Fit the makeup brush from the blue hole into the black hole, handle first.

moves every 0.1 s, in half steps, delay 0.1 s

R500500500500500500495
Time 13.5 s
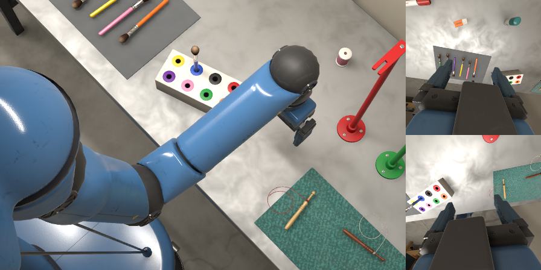C572 R534799354500600500568500427094e471765311 L486782460500600500568500427094e426747413

R491502505505498497500
R480504511509496493486
R467508517516494489500
R455510525521492483486
R448512530525490482500
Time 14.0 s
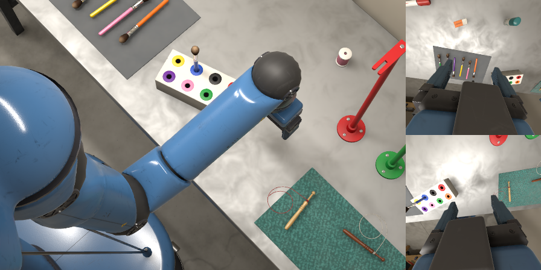C572 R529801357507599509571502430073e465767307 L486782460500600500568500427094e426747413

R448514530525488482491
R449514528526490480500
R448512530526490480491
R448512530525488482500
R450512530525488482493
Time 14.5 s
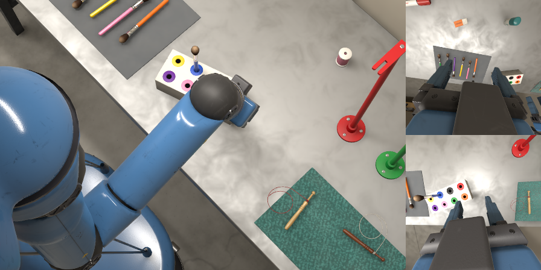C572 R515804365521593531578503437054e447767292 L486782460500600500568500427094e426747413

R448512530527490482500
R448512530527490482500
R448512530525490482500
R448512532526490480500
R452514532525490482500
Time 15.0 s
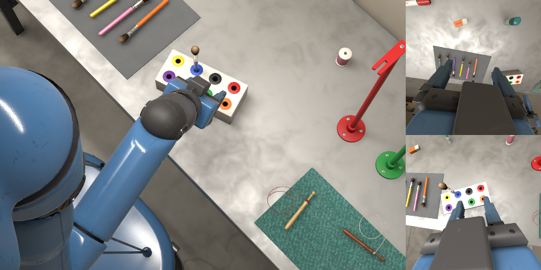C572 R500808374533576557585503447047e438763275 L486782460500600500568500427094e426747413

R454514531525490484500
R461512528521490485500
R472510524516492489500
R485508516512496492500
R493504507505498497500
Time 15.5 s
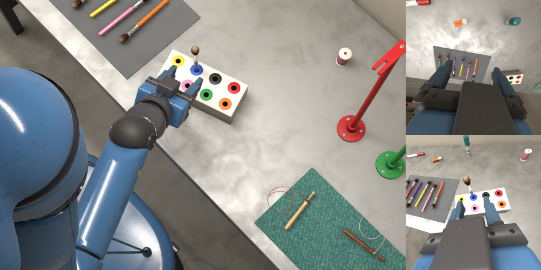C572 R490811382537558572589500454047e441761265 L486782460500600500568500427094e426747413

R498500502
hold
R500500500500500500494
R506510511
R515524529500500500489
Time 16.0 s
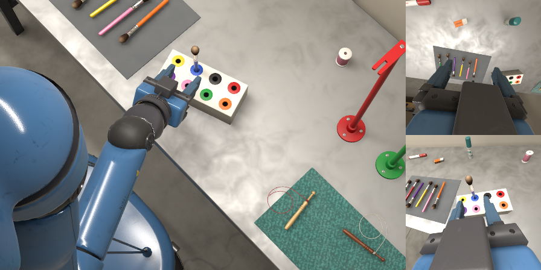C572 R489812382537557573589500455047e442761265 L486782460500600500568500427094e426747413

R523534544
R527540553
R523534544
R513522529
R506510511
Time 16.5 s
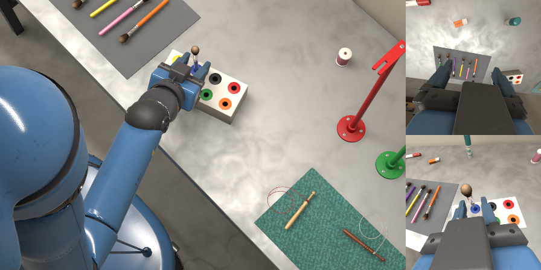C572 R495820393537557573589500455036e446765278 L486782460500600500568500427094e426747413

hold
R498500498
R498500500500500500464
hold
hold
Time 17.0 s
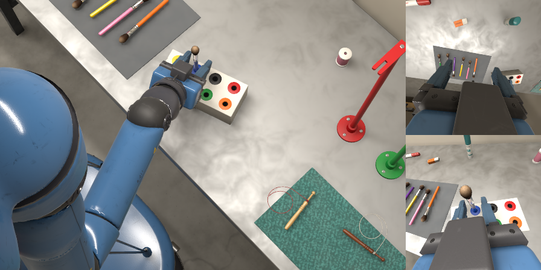C572 R496822395537557573589500455036e446766280 L486782459500600500568500427094e426747413

hold
hold
hold
hold
hold
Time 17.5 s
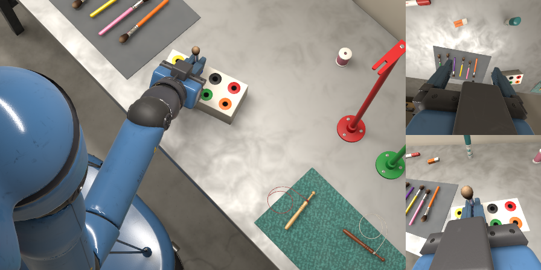C572 R496822395537557573589500455008e446766280 L486782460500600500568500427094e426747413

hold
hold
R500480500
R500458500
R500444498
R500440498
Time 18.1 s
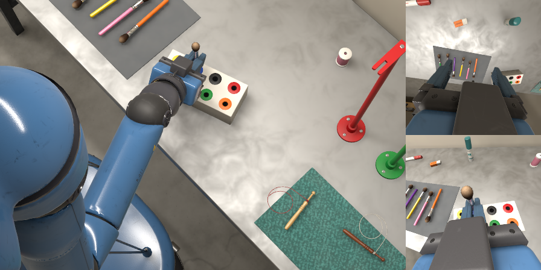C572 R496816395537557573589500455008e446765279 L486782460500600500568500427094e426747413

R509448495
R518464491
R533482483
R544494477
R536506482
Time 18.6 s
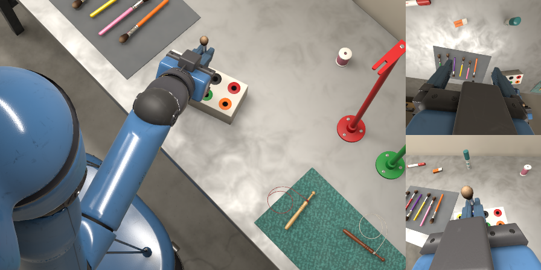C572 R501806392537557573589500455008e443765278 L486782460500600500568500427094e426747413

R522516490
R511512496
hold
hold
R498506500
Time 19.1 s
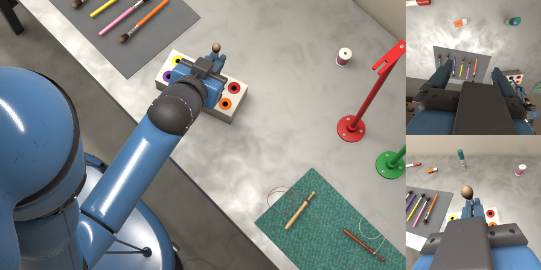C572 R506808390537557573589500455008e442765280 L486782460500600500568500427094e426747413

R498514498
R500522498
R500526500
R500532500
R500536500
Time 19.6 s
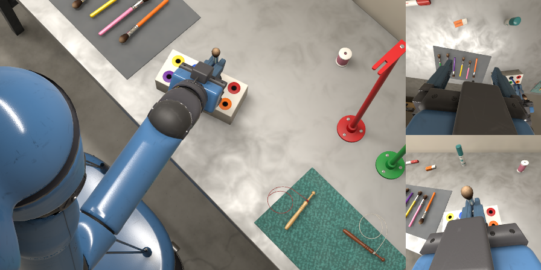C572 R506812390537557573589500455008e442765280 L486782460500600500568500427094e426747413

R500534500
R500528500
R498518500
R498510500
R500506500
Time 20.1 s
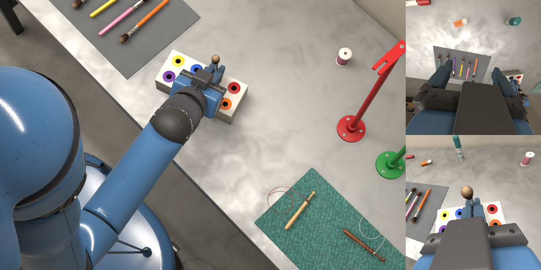C572 R506821390537557573589500455008e443766282 L486782460500600500568500427094e426747413

R500504500
hold
hold
R500500498500500500520
hold
hold
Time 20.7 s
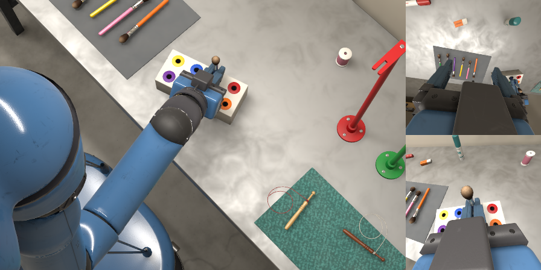C572 R506822390537557573589500455008e443766282 L486782460500600500568500427094e426747413

hold
hold
hold
R498496498500500500526
R491484484
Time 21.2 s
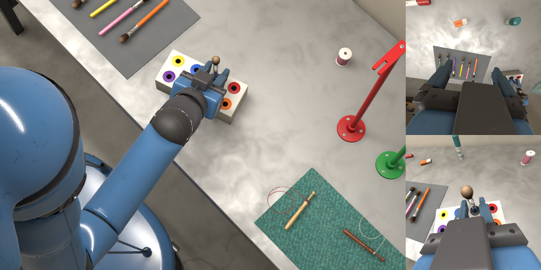C572 R506822390537557573589500455035e443766282 L486782460500600500568500427094e426747413

R481472466500500500538
R476458451
R472446440500500500526
R468442438
R469442442
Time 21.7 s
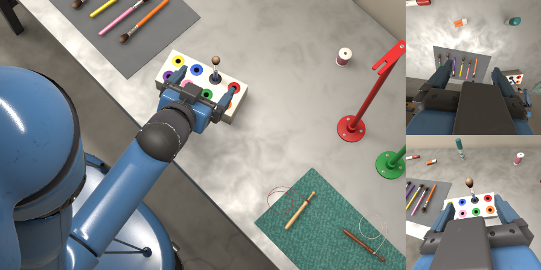C572 R500813379537557573589500455094e435762271 L486782460500600500568500427094e426747413

R475448453
R484460465
R493480483
R499494496
hold
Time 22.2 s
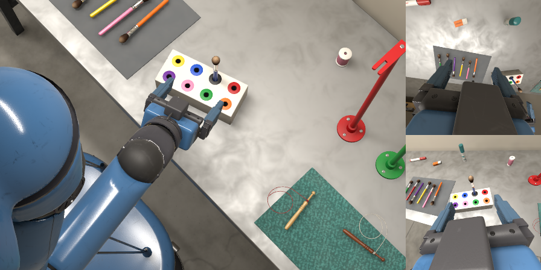C572 R495801368537558573589500455094e426755261 L486782460500600500568500427094e426747413

hold
hold
hold
hold
hold
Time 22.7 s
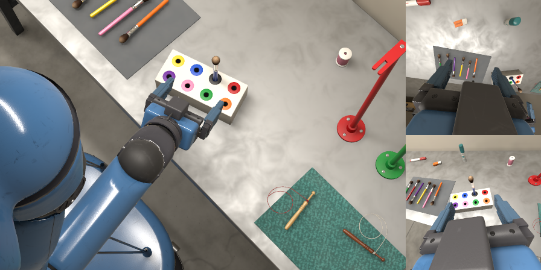C572 R495801368537557573589500455094e426755261 L486782460500600500568500427094e426747413

hold
hold
hold
hold
hold
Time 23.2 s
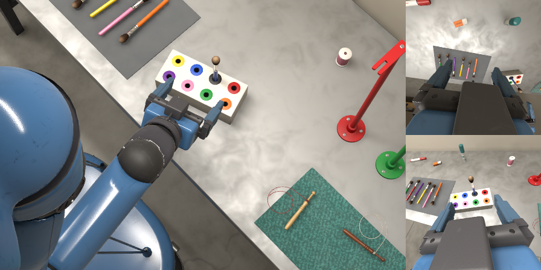C572 R495801368537557573589500455094e426755261 L486782460500600500568500427094e426747413

done
